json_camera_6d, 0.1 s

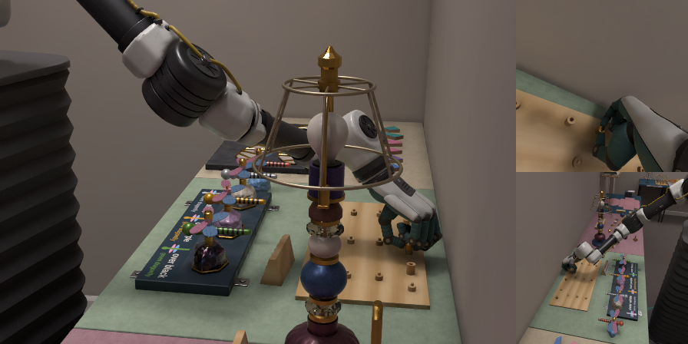R 258 136 1258, 0 95 30, 91 13 -39, 4, tips 17 32 106, 19 58 108, 7 44 74, -10 40 66, -21 39 60. Base. Camera 526, 0 -95 -30
{"arm": {"position": [0.258, 0.136, 1.258], "rotation": [0.411, -0.275, 0.869, 0.912, 0.126, -0.391], "gripper": 0.004, "thumb": [0.017, 0.032, 0.106], "index": [0.019, 0.058, 0.108], "middle": [0.007, 0.044, 0.074], "ring": [-0.010, 0.040, 0.066], "little": [-0.021, 0.039, 0.060]}, "base": [0.000, 0.000, 0.000]}

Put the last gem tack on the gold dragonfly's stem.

{"arm": {"position": [0.258, 0.136, 1.258], "rotation": [0.411, -0.275, 0.869, 0.912, 0.126, -0.391], "gripper": 0.000, "thumb": [0.018, 0.036, 0.104], "index": [0.020, 0.054, 0.106], "middle": [0.007, 0.044, 0.071], "ring": [-0.010, 0.040, 0.064], "little": [-0.021, 0.039, 0.057]}, "base": [0.000, 0.000, 0.000]}
